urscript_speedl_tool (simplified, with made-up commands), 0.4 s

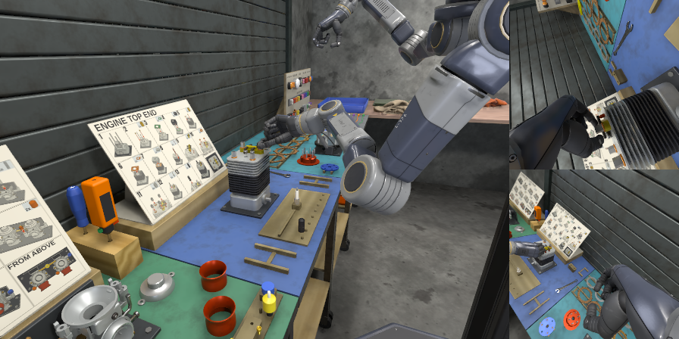R 272 -9 1168, -1 98 -18, -100 0 8, 12, tips 17 28 106, 18 66 108, 7 44 74, -10 41 66, -21 39 59. L 13 260 861, -91 41 -9, 10 0 -99, 9, tips 15 -30 124, 15 -63 125, 6 -43 74, -10 -40 66, -22 -39 59. Base. Camera 457, -1 37 93, 100 4 0

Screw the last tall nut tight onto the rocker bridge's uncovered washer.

right: speedl(in_tool([0.000, 0.000, 0.000, 0.00, 0.00, 0.00]), a=5)
right: rq_move(222)
right: set_thumb([0.000, 0.000, 0.000])
right: set_index([0.000, 0.000, 0.000])
right: set_middle([0.000, 0.000, 0.000])
right: set_ring([0.000, 0.000, 0.000])
right: set_little([0.000, 0.000, 0.000])
left: speedl(in_tool([0.002, -0.001, 0.001, 0.00, 0.00, 0.00]), a=5)
left: rq_move(255)
left: set_thumb([0.004, -0.046, -0.013])
left: set_index([0.008, 0.047, -0.014])
left: set_middle([0.000, 0.000, 0.000])
left: set_ring([0.000, 0.000, 0.000])
left: set_little([0.001, -0.001, -0.003])
set_base([0.000, 0.000, 0.000])
